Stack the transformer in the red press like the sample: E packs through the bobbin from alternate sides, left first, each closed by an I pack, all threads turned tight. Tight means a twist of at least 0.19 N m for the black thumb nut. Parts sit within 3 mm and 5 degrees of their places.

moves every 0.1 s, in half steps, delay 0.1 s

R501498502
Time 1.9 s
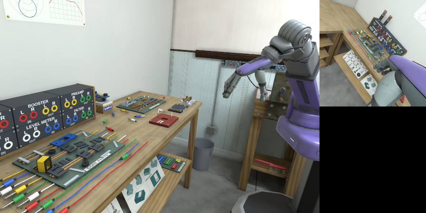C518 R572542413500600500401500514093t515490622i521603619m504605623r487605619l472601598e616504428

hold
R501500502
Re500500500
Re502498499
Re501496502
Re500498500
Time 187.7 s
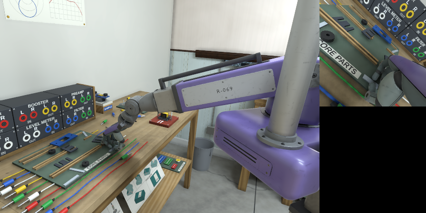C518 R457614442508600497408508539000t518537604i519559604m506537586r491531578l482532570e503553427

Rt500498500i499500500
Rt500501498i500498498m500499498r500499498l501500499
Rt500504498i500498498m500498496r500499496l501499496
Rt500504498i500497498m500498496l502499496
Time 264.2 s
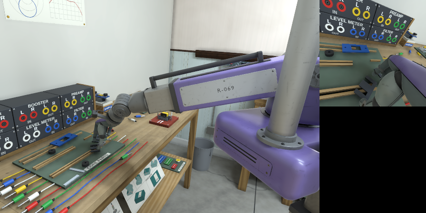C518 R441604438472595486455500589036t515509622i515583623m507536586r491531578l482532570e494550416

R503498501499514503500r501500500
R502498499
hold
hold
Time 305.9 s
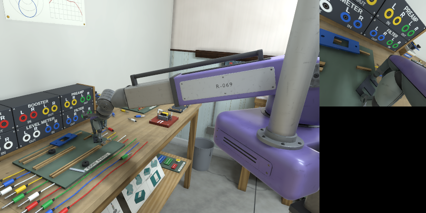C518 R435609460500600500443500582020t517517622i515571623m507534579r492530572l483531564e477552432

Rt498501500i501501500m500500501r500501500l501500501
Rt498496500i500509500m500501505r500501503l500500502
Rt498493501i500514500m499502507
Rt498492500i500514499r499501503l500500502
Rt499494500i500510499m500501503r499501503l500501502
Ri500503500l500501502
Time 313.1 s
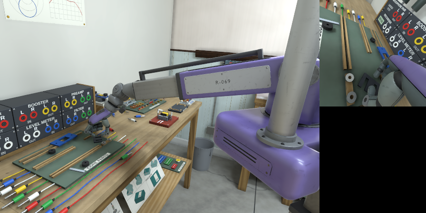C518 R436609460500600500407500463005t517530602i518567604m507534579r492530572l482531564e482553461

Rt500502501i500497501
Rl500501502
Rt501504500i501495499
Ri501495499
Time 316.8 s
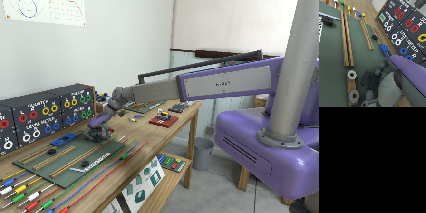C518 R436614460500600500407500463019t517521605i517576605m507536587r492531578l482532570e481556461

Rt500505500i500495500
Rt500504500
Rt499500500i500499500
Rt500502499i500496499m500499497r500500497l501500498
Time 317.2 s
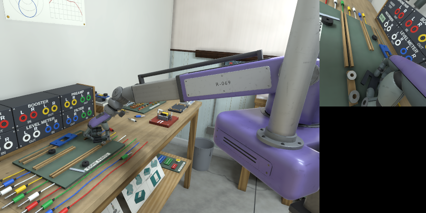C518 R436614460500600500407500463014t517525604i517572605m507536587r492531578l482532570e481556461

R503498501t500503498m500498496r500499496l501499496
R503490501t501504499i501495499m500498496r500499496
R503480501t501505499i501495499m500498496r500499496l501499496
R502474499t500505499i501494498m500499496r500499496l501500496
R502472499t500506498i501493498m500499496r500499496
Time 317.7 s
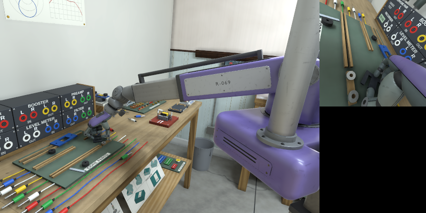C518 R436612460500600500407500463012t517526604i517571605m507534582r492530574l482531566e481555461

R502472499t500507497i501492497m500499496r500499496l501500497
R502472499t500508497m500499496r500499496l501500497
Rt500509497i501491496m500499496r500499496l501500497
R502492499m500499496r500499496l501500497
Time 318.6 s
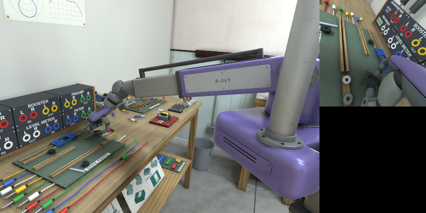C518 R436607460500600500407500463010t517526604i517571605m507532572r492528565l483531557e481550461

R516498451494484500500
R522498432494478500500
R526498425491474499500
R523500428491476499500
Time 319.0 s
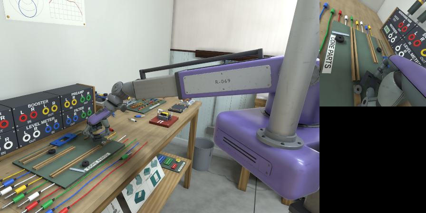C518 R439607449500600497412498452011t517526604i517571605m507533570r492529564l483531557e482550457

R516506445493482498500
R510514469496490499500
R504518488
R503518497
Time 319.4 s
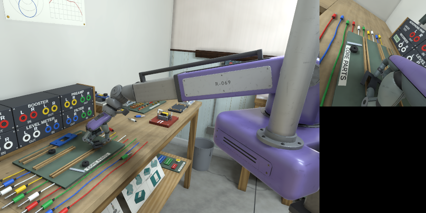C518 R441609440501600493418497443011t517526604i517571605m507533570r492529564l483531557e483552451

R502514499t500504498i501495498r500500499l500500501
Rt501500500i500501500r501500500l501500500
Rt500499500r499500500l501500500
Rr499500500l501500500
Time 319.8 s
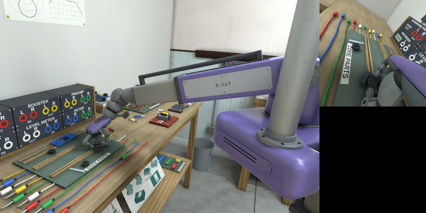C518 R441611440501600492418497443011t518525604i517571605m507533570r493529564l483531557e483555451

Rt499497500i500502500m500500504r499500503l500500502
Rt499494502i499505500m500502509r500499505l500500508
Rt499495501m500502509r500501509l500500506
Rm500503509l500501509
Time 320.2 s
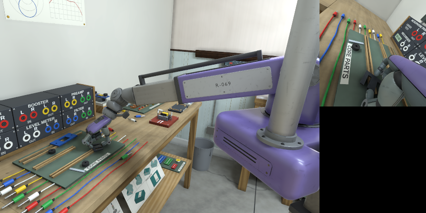C518 R441611440501600492418497443018t517521605i517575605m507533576r492528569l483530561e483555451

Ri500501500m499502507
Rm499501506r500501503l500501503
Rm500501504r500501502l500501502
Rr500501502l500501502
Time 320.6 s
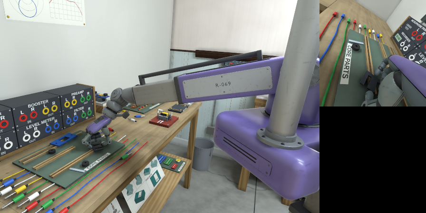C518 R441611440501600492418497443021t516520606i517577605m506536585r492530576l482532567e483555451

Rl500501502
Rl500501502
Rl500500502
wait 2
R502484499500498500500
R502470499
R502464499
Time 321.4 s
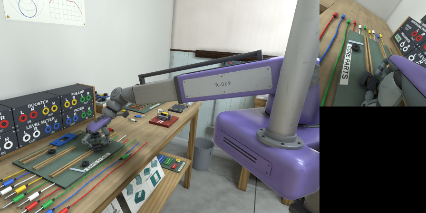C518 R441610440501600492418497443022t516520606i517577605m507536586r492531578l482532570e483554451

R504470499
R503480501
hold
hold
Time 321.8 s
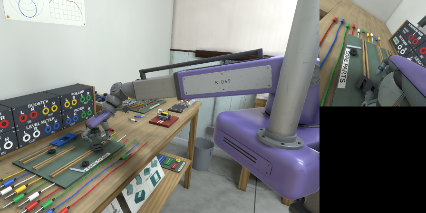C518 R441605440502600492418497443022t516520606i517577605m507536586r492531578l482532570e483549451

hold
Rt500499501i500501502
R502498499t501496505i499507508
Rt502486513i498517513
Rt499477515i499521511
Rt496477510
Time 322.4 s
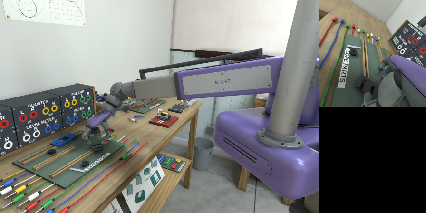C518 R441605440502600492418497443031t518514612i515585614m507536586r492531578l482532570e483549451

Rt499486503i501508500
Rt501493500i501504499
Rt501497500
Rt499498500
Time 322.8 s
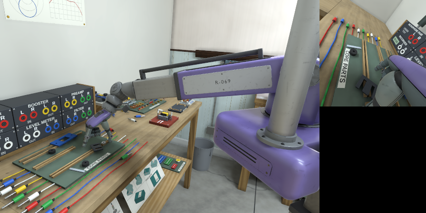C518 R441605440502600492418497443062t516492622i515602619m507536586r492531578l482532570e483549451

R502496499500510500500t499505500i500496501
R502492499503524501500t499509500i499493502
R499490498503540501500t499511500i499491503
R499492496503554501500t500511500i500493502
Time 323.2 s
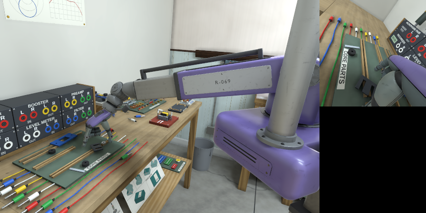C518 R441604440501600493414497448057t516495622i515599620m507536586r492531578l482532570e484549450

R499496496502562499500t500511500i500492502
R499498498504564501500t500504500i500496501
R497498499504564501500t500502500i500495501
R497498497504566501500i500496501
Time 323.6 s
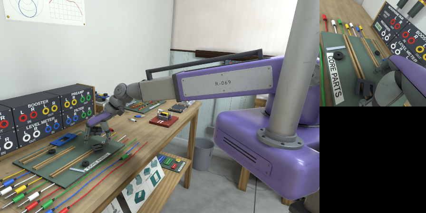C518 R440604439499600494401498485040t515507622i515589622m507536586r492531578l482532570e490548440

R497498497504566499500t500501500
R499498496504566499500t500502500
R497498497504564499500t499500500i500497500
R497498497504564499500t500507500i500490501m500499498r500500498l501500499
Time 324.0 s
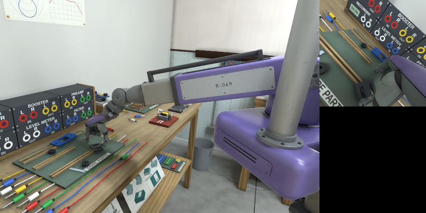C518 R439604439498600497404499529037t515508622i515586623m507536586r492531578l482532570e491547428

R497498497503566497500t500500499i500501500m500500501r499500500l500500501
R497498499503566497500t500500499m500500501
R497496499503558497500t500498500
R498496501501546497500
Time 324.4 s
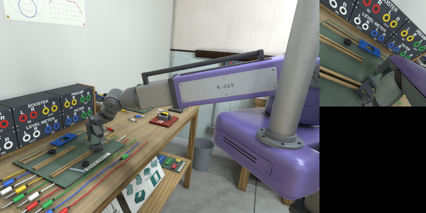C518 R439604438499600499426500567034t515510622i515584623m507536587r491531578l482532570e486547417

R498498501501530497500
R501498502502516499500
hold
R502498499
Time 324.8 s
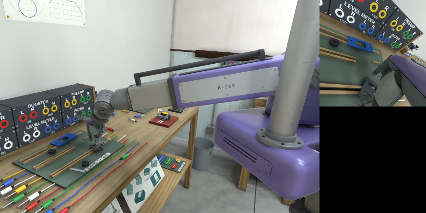C518 R438604438500600500443500582036t515510622i515585623m507536587r491531578l482532571e481547413

hold
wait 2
R503510501
R503522501499502498500
R503528501
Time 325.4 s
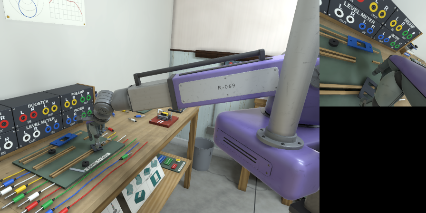C518 R438604438500600500444500583036t515510622i515585623m507536587r491531578l482532571e481548413

R502524499500502500500
R502514499
hold
R503498501
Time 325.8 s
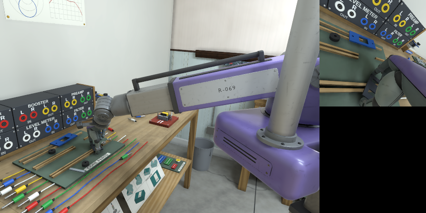C518 R438609438500600500445500583036t515510622i515585623m507536587r491531578l482532571e481552413

Rt500504500i500496500
Rt500506500i500495500
Rt500505500i500495500
Rt500499500i500498500
Rt500503499i500493500m500500499r500500498l501500499
Rt500508499i500489500m500498496r501499496l502499496
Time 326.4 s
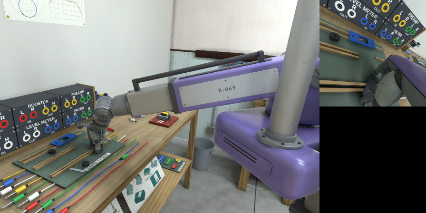C518 R438609438500600500445500583032t515512622i515582623m507536587r491531578l482532570e481552413

R502490499
R502474499t501511499i501489500m500498496r500499496l502499496
R503462501m500498496r500499496l502500496
R501460502m500498496r500499496l501499496
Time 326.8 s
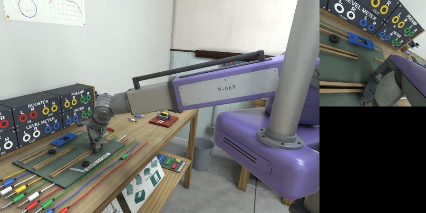C518 R438606438500600500445500583029t515512622i515580623m507534582r492530574l483531565e481550412

R501470502t500510499m500499496r500499496l501499496
R502484499m500499496r500499496l501500497
Rm500499496r500499496l501500497
Rm500499496r500499496
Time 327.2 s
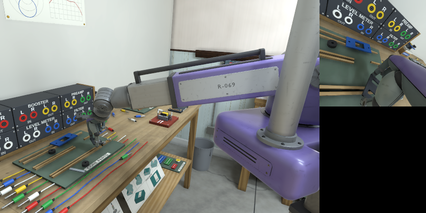C518 R438602438500600500445500583028t515512622i515580623m507532577r492529570l484530560e481545413

hold
R501494502m500500497r500500496l500501499
R504476505
R511458513500498500500
R529450534500494500500m500501498r500500497l500501499
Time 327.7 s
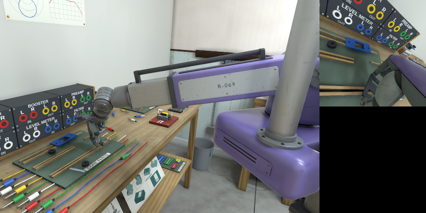C518 R438600439500600500445500583028t515512622i515580623m507532573r492528566l484530557e481544413

R549454559499488498500
R564468577501486497500
R571482583502484499500
R574494586502484499500
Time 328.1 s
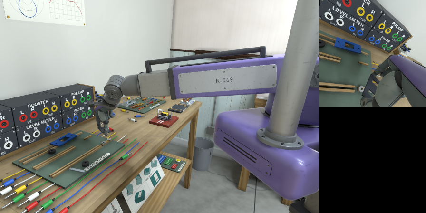C518 R447592448501600500439501579029t515512622i515580623m507532571r492528564l483531556e490537421

R574498586501484497500
R572500587503484497500
R571498585503484497500
R571498585502484499500
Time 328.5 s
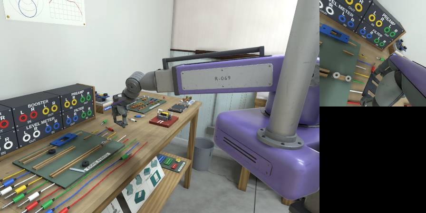C518 R461592465502600501431501572029t515512622i515580623m507533571r492528564l483531556e504536436

R574498586502484499500
R572498587504484499500
R574498586503484497500
R571498585503484497500
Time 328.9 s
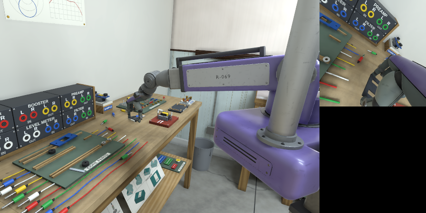C518 R476592482503600502423501564029t515512622i515580623m507533571r492528564l483531556e518536451

R574498586503484497500
R572498587504484499500
R571498585504484499500
R571504583503484497500
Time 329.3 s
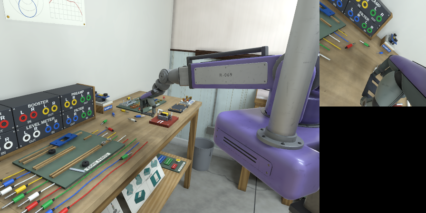C518 R490592498504600504417501555029t515512622i515580623m507533571r492528564l483531556e530536465

R569512579501484497500
R558528566502488499500
R544538550502492499500
R525544529
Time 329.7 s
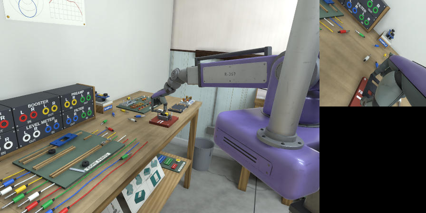C518 R503594513504600506411501546029t515512622i515580623m507533571r492528564l483531556e541538480

R513540512502498499500
R505524502502498499500
hold
hold
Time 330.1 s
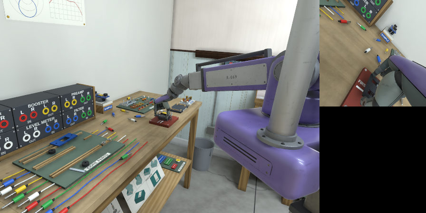C518 R507602517504600507410501544029t515512622i515580623m507533571r492528564l483531556e543545484

R501498497
hold
R503500501
R504502505500502500500
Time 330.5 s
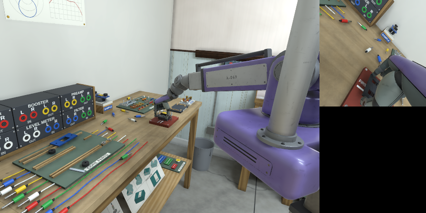C518 R507602517505600507410501544029t515512622i515580623m507533571r492528564l483531556e543545484

R507502508503502501500
R508500510
R508498510
R506498511
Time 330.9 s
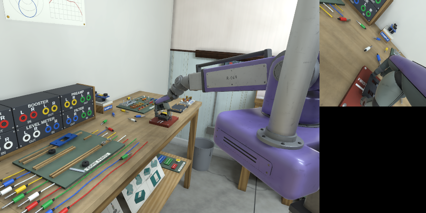C518 R507603519504600508410500544029t515512622i515580623m507533571r492528564l483531556e544546485

R506498511
R509498512
R509498512
R508498510
